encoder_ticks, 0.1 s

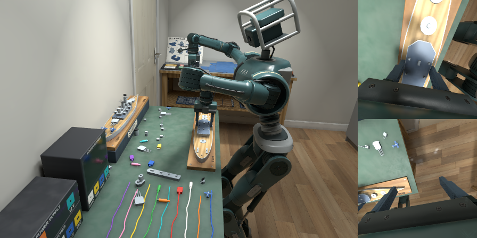R joints 118 77 -98 110 103 -106 36, 379 -379 230, -1 0 -100, -2 -100 0, 110. L joints 103 14 -110 125 -89 69 17, 284 14 64, 0 0 -100, -100 0 0, 62. Torso joints 389. Base. Camera 298 1252 655, 9 -90 -42, -99 -11 3
3390,2919,928,3296,3219,844,2454,110,3224,2213,799,3465,1041,2834,2246,62,389,0,0,2048

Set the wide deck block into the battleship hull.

3390,2918,928,3295,3218,844,2454,110,3218,2210,792,3463,1031,2830,2245,57,389,0,0,2048
